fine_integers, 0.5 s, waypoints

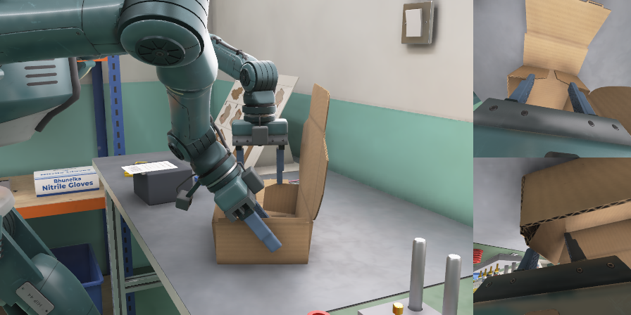R 476 -46 47, 60 0 -80, 2 100 2, 47. L 467 184 83, 1 -1 -100, 100 -3 1, 67. Base. Camera 429 -825 358, -1 97 -22, 100 1 -1
47633,-4593,4681,290,24928,155,4742,46738,18352,8330,22400,21782,-6,6681,0,0,0

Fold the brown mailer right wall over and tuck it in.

47705,-5412,3783,269,25055,67,878,46216,18477,6950,22486,21786,12,6830,-2,-5,0
